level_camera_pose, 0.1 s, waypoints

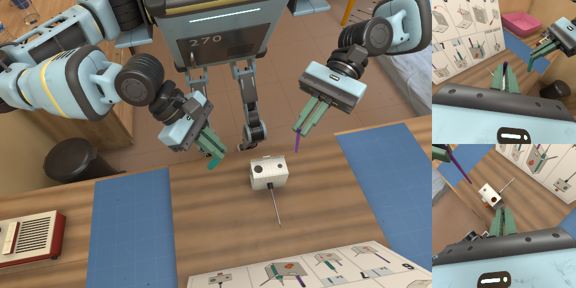R -37 468 270, 58 77 -27, -43 1 -90, 6. L 129 431 291, -61 40 -69, -75 0 66, 7. Base. Camera 665, -8 85 52, 100 9 0
R491617317558577473457501410006 L532608323439540431425500566007 B500500500

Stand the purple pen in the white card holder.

R491617317557578474456502410000 L530608322437532429425500566000
